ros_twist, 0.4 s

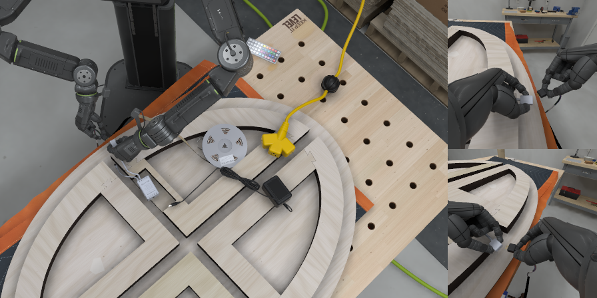R 517 -57 75, 22 49 -84, 80 -59 -14, 0, tips 12 30 104, 14 48 106, 5 38 53, -9 36 47, -18 35 43. L 544 -11 68, -44 -49 -75, -81 57 11, 3, tips 9 -29 104, 18 -51 105, 6 -38 53, -8 -36 47, -18 -35 43. Camera 1195 257 1643, -39 4 -92, -5 100 6

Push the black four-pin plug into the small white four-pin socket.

right_twist: {linear: {x: 0.000, y: 0.000, z: 0.000}, angular: {x: 0.00, y: 0.00, z: 0.00}}
right_gripper: {position: 0.000}
right_thumb: {thumb_x: 0.000, thumb_y: 0.000, thumb_z: 0.000}
right_index: {index_x: 0.000, index_y: 0.000, index_z: 0.000}
right_middle: {middle_x: 0.000, middle_y: 0.000, middle_z: 0.000}
right_ring: {ring_x: 0.000, ring_y: 0.000, ring_z: 0.000}
right_little: {little_x: 0.000, little_y: 0.000, little_z: 0.000}
left_twist: {linear: {x: 0.000, y: -0.001, z: 0.002}, angular: {x: 0.00, y: 0.00, z: 0.02}}
left_gripper: {position: 0.000}
left_thumb: {thumb_x: 0.000, thumb_y: 0.000, thumb_z: 0.000}
left_index: {index_x: 0.000, index_y: 0.000, index_z: 0.000}
left_middle: {middle_x: 0.000, middle_y: 0.000, middle_z: 0.000}
left_ring: {ring_x: 0.000, ring_y: 0.000, ring_z: 0.000}
left_little: {little_x: 0.000, little_y: 0.000, little_z: 0.000}
